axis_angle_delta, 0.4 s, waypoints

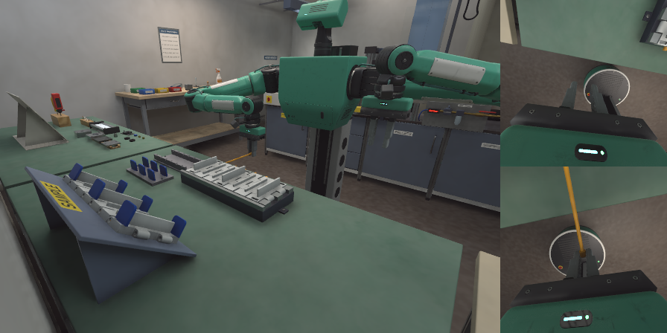R 363 -131 45, -1 0 -100, -1 -100 0, 11. L 418 380 209, 0 -1 -100, 1 -100 1, 26. Base. Camera 1154 556 409, -69 -61 -38, -66 75 0

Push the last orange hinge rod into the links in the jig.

right position: 10.0 0.6 -0.1; rotation: -0.09 -0.39 0.92 1.1; gripper: 0.0
left position: -0.1 -0.1 0.1
base: 0.0 0.0 0.0
